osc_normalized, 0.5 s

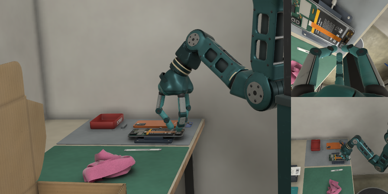R 388 111 47, 1 3 -100, -58 -81 -3, 15, tips 0 -16 152, 13 8 152, -14 8 153. Base. Camera -823 703 395, 91 -38 -19, -39 -92 -6

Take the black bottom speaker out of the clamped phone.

[0.024, -0.049, -0.040, -0.026, 0.013, -0.026, 0.81, 0.000, 0.000, 0.000, 0.000, 0.000, 0.000, 0.000, 0.000, 0.000, 0.000, 0.000, 0.000]
